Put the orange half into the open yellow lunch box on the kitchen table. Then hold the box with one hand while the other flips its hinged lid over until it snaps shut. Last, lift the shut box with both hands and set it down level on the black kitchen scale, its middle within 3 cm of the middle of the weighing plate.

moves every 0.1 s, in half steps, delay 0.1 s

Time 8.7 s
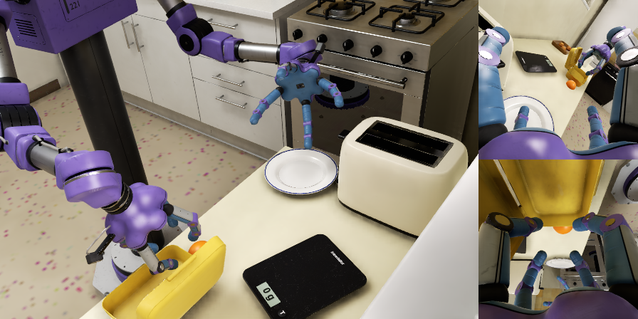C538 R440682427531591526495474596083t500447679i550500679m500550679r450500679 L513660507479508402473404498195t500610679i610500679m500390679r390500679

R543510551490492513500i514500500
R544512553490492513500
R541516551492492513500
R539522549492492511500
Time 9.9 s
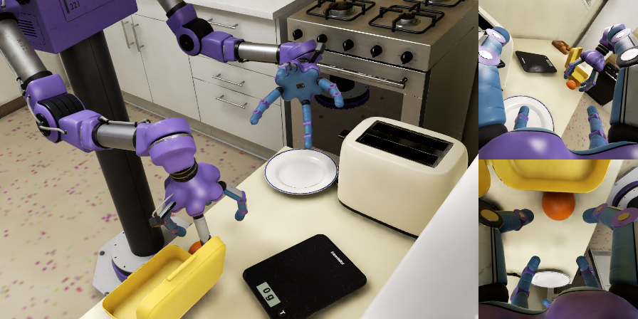C538 R457693448513598516488485598116t500432679i568500679m500568678r432500678 L513660507479508402473404498195t500610679i610500679m500390679r390500679

R498526498t500503500i496500500m500496500r504500500
R498538498t500501500i499500500m500499500r501500500
R500538498t500504500i495500500m500495500r505500500
R500536500t500500501i500501500m500500501r500500501
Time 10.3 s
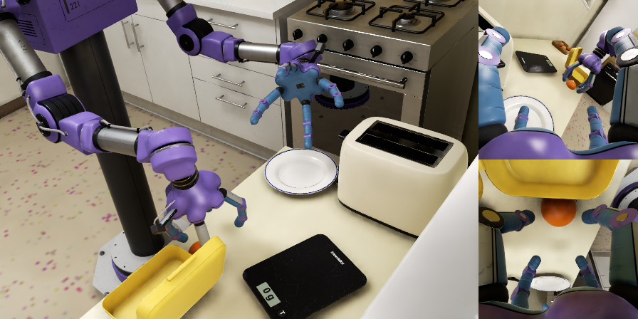C538 R456699448513598517488485598112t500434679i566500679m500566679r434500679 L513660507479508402473404498195t500610679i610500679m500390679r390500679

R500528500t500499500i500501500
Rt500498500i502500500m500501500r499500500
R500504500
hold
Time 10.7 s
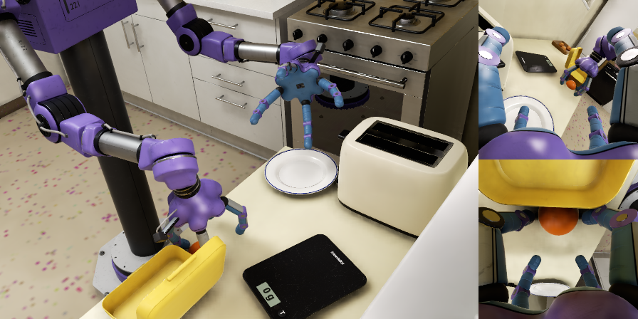C538 R456703448513598517488485598112t500434679i565500679m500565679r435500679 L513660507479508402473404498195t500610679i610500679m500390679r390500679

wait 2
R498502498t500512500i488500500m500488500r512500500
R497504495
R497506495t500512500i488500500m500488500r512500500
R497504495t500513500i488500500m500488500r512500500
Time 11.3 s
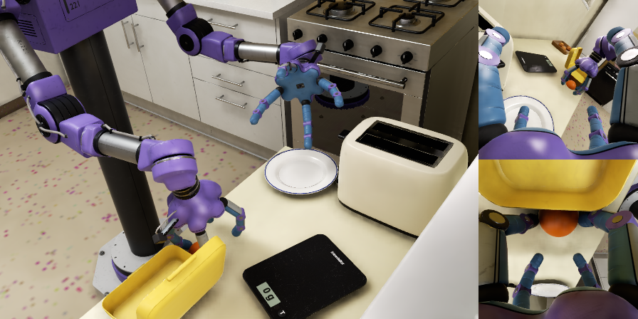C538 R456704447513598516488485598092t500444679i557500679m500556679r444500679 L513660507479508402473404498195t500610679i610500679m500390679r390500679

R496504497t500502499i498499499m500498499r502500499
R496504497t500503498i494498498m500496498r504500498
Rt500504497i490496496m500495497r505500497
Rm500494498r506500498
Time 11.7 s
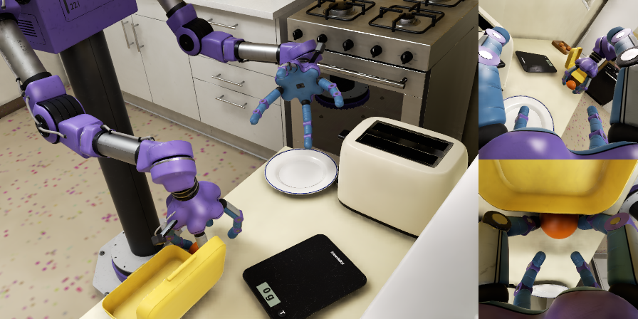C538 R455704447513598516488485598082t500447678i554503678m500549678r451500678 L513660507479508402473404498195t500610679i610500679m500390679r390500679

R500502500t500508499i489496498m500494499r506500499
Rt500507499
Ri491494499
R500496502
R501486504
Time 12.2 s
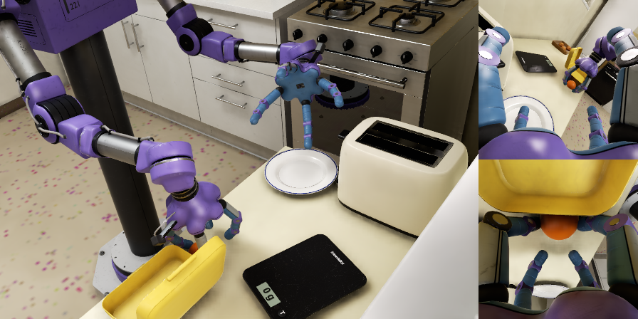C538 R455704447513598516488486598074t500449678i552504678m500543676r457500676 L513660507479508402473404498195t500610679i610500679m500390679r390500679

R505468505
R507446505
R504428503
R497418493t500507498i491493497
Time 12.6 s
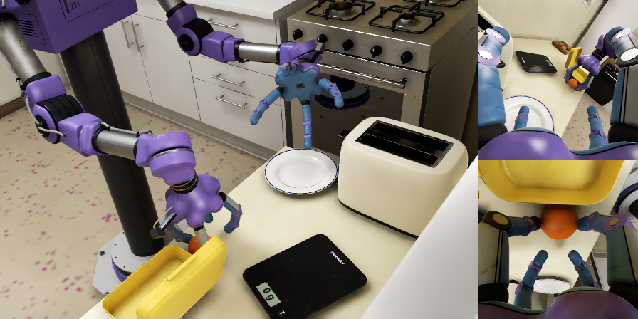C538 R456698448513598516488485598074t500449678i552503679m500542676r458500676 L513660507479508402473404498195t500610679i610500679m500390679r390500679

R482432473
R461462449504498501500
R447492435
R444504431504498499500
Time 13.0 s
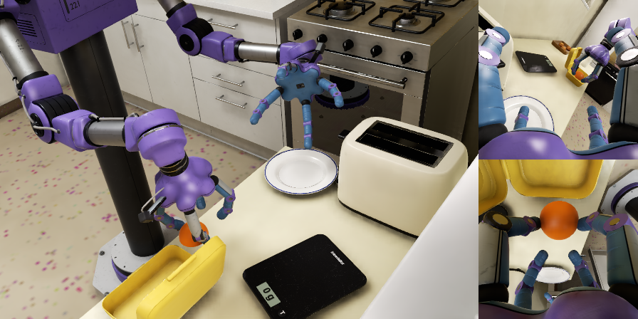C538 R452685443513598517487485598074t500449678i552503678m500542676r458500676 L513660507479508402473404498195t500610679i610500679m500390679r390500679

R444510431503498496500t500506499i491492498
R442512430503498496500
R446512433
R451510438500500498500
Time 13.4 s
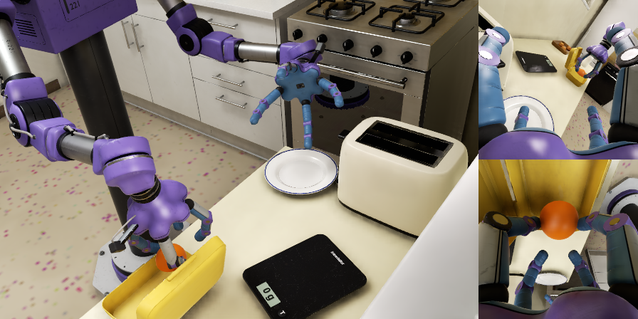C538 R440687428515597520486482597074t500448679i552503678m500542676r458500676 L513660507479508402473404498195t500610679i610500679m500390679r390500679

R459508449500500498500
R471506465
R485504481
hold
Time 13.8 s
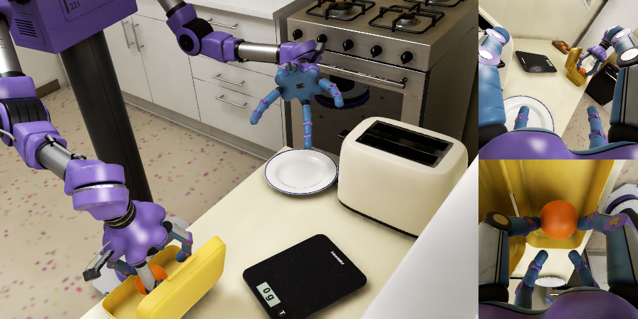C538 R432689417516596521485481597074t500448679i552502678m500542676r458500676 L513660507479508402473404498195t500610679i610500679m500390679r390500679

hold
R500500500
hold
R500502500
R500510500
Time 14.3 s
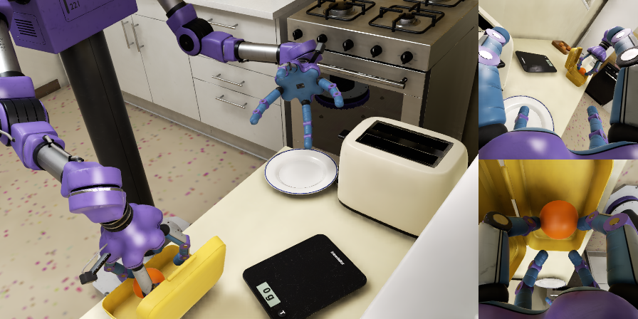C538 R431689416516597521485482597074t500448679i552502678m500542676r458500676 L513660507479508402473404498195t500610679i610500679m500390679r390500679

R500522500
R500532500
R500536500
R502536500
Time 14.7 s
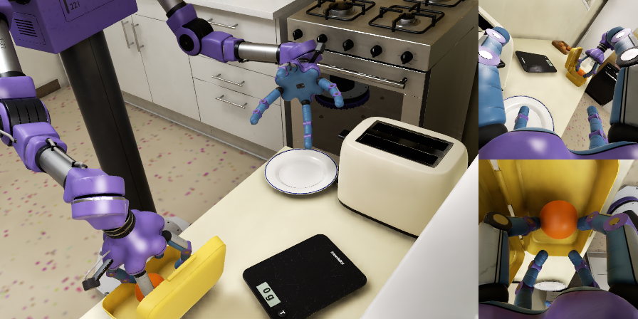C538 R431695416516597521485481597074t500448679i552502678m500542676r458500676 L513660507479508402473404498195t500610679i610500679m500390679r390500679

R500534500
R500530500
R498524500
R500514500
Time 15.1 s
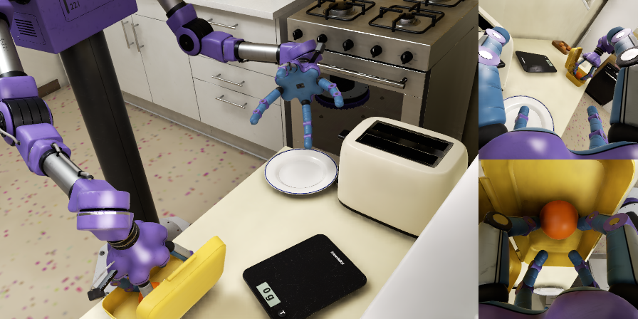C538 R431701416516597521485481597074t500448679i552502678m500542676r458500676 L513660507479508402473404498195t500610679i610500679m500390679r390500679

hold
hold
Rt500505498i493496498
R500498500502500498500t500502500i498498500
R502496498507502495500t500499500i501500500m500501500r499500500
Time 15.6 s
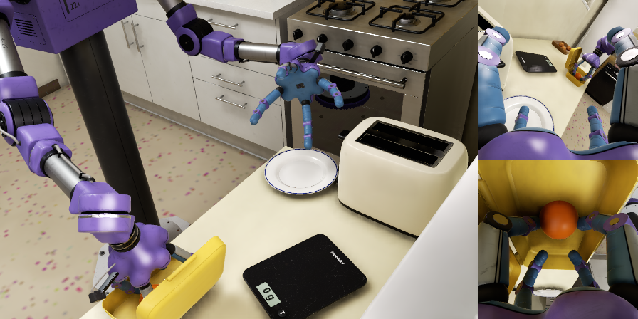C538 R431703416516597521485482597075t500448679i552503678m500542676r458500676 L513660507479508402473404498195t500610679i610500679m500390679r390500679

R503492496509504491500t500497500i503500500m500504500r496500500
R503486496514506488500t500495499i505500499m500506500r494500500
R503484496516508486500t500483500i517498500m500521502r479500502
R505484497519510485500m500522502r478500502
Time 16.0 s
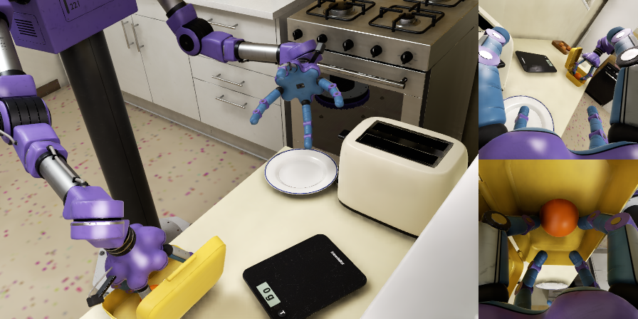C538 R432701416522594526486476596081t500445679i555503679m500545676r455500676 L513660507479508402473404498195t500610679i610500679m500390679r390500679

R503484496519510483500t500489500i516498500m500519502r481500502
R503486496516510486500i511500500m500510501r490500501
R502490498512508490500t500496500i510502500
R502494498507504495500t500495500i510503499m500502500r498500500
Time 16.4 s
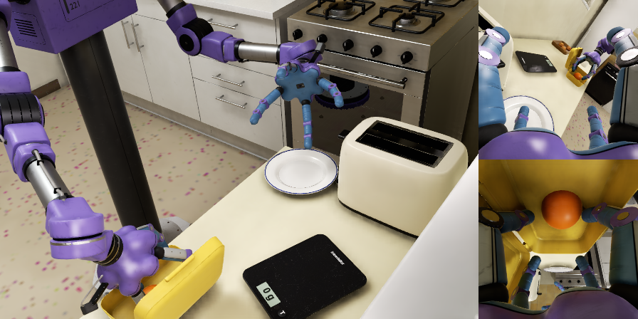C538 R433697416534587536490465593114t500434679i568497679m500567679r433500679 L513660507479508402473404498195t500610679i610500679m500390679r390500679

Rt500494500i509505499
Rm500501500r499500500
R498500502500500500500t500493500i508506500
Ri508507500
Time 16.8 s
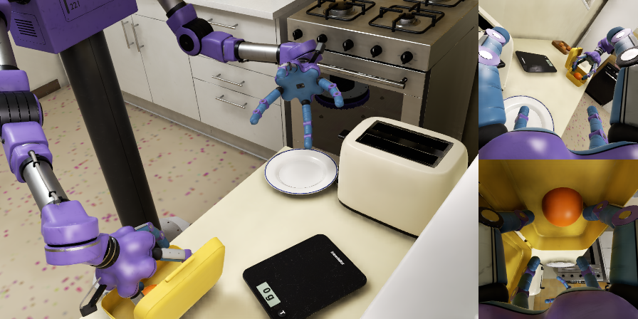C538 R434696416536585538490463592116t500433679i570496679m500569679r431500679 L513660507479508402473404498195t500610679i610500679m500390679r390500679

R500500500t500493500i508508500
Rt500492500i508509499
R504500503
R505502507i509510499
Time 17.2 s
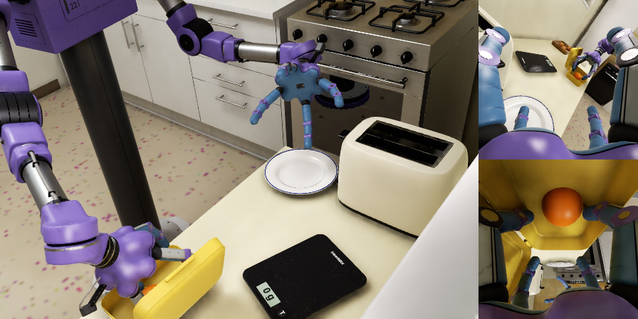C538 R434696416537585538490463592117t500433679i570497679m500569679r431500679 L513660507479508402473404498195t500610679i610500679m500390679r390500679

R514504516502498500500t500492501i510510500
R524504528t500492501i510511500
R532504539502496500500t500491501i511511500
R539504551502494500500
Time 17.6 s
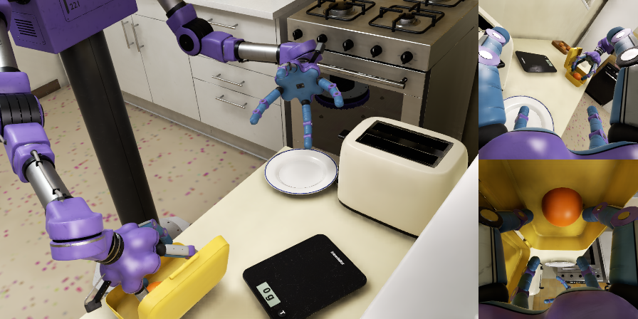C538 R436696418537585538489463592118t500431679i569498679m500569679r431500679 L513660507479508402473404498195t500610679i610500679m500390679r390500679

R544504555504494501500t500492500i512511499
R546504556504494501500i513512499
R546504556504492501500i514512499
R546504558504490501500
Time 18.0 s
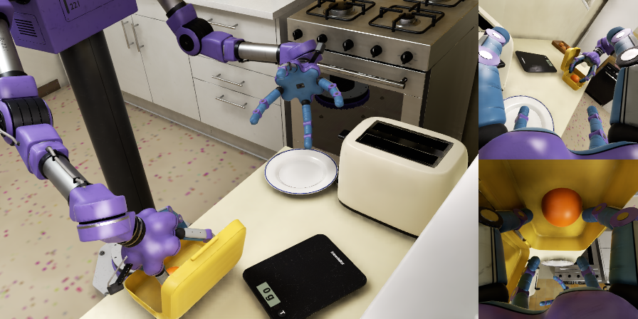C538 R445696429535585539487464592119t500431679i568498679m500569679r431500679 L513660507479508402473404498195t500610679i610500679m500390679r390500679

R546504558504490501500i515512498
R546504558504490501500i515513498
R544504555504490501500
R546504558504490501500t500491500i516513498
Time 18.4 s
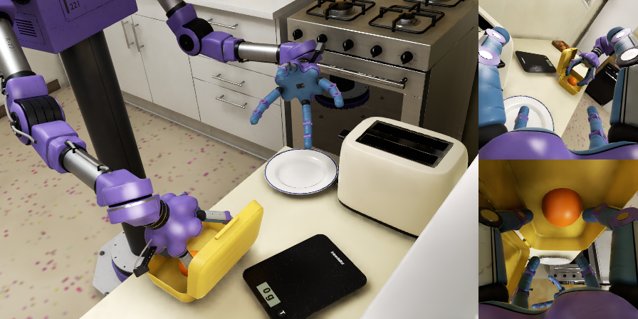C538 R454696440533585541481464591118t500431679i568499679m500569679r431500679 L513660507479508402473404498195t500610679i610500679m500390679r390500679

R546504558504490501500i517513498
R546504558502490500500
R546504556502490500500i518513497
R546504556504490501500
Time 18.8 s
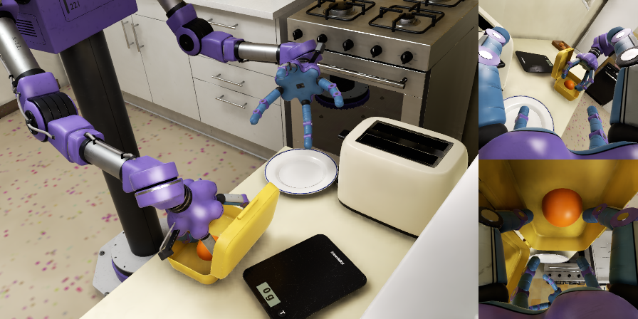C538 R464696452530585543475464590118t500431679i568499679m500569679r431500679 L513660507479508402473404498195t500610679i610500679m500390679r390500679

R541504551504490503500t500490499i519514497
R535504546504490503500
R527504537i520514497
R518504525502496500500t500488500
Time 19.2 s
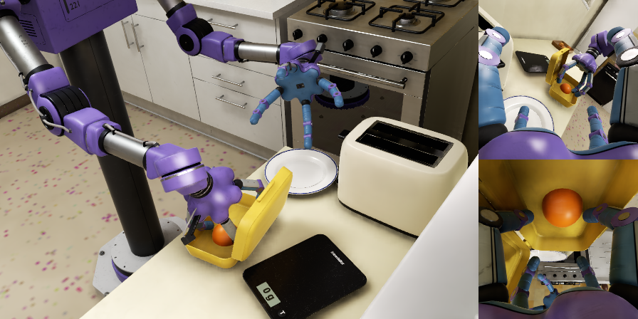C538 R471696461527585544470464588117t500433678i568499679m500569679r431500679 L513660507479508402473404498195t500610679i610500679m500390679r390500679

R510504516502496500500t500487500i520514497
Ri521514497
Rt500486500
Rt500486501
